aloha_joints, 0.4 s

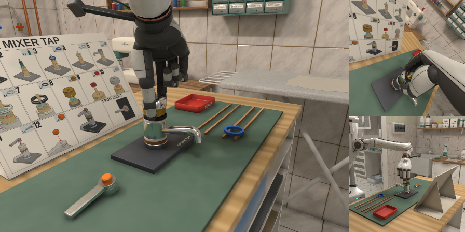R joints -45 30 69 -69 103 65, 602 358 118, -1 -1 -100, 67 -74 0, 40, tips 22 35 176, 34 97 178, 8 97 177, -14 57 89, -30 56 80. Torso joints 367. Camera 181 697 296, 68 -65 -35, -69 -72 -2
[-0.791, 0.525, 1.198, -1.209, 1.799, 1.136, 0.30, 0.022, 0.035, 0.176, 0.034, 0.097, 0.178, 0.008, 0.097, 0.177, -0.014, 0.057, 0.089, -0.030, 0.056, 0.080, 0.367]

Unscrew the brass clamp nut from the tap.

[-0.713, 0.274, 1.552, -0.884, 1.111, 0.801, 0.19, 0.024, 0.069, 0.166, 0.032, 0.080, 0.174, 0.008, 0.082, 0.172, -0.014, 0.058, 0.083, -0.030, 0.058, 0.075, 0.367]
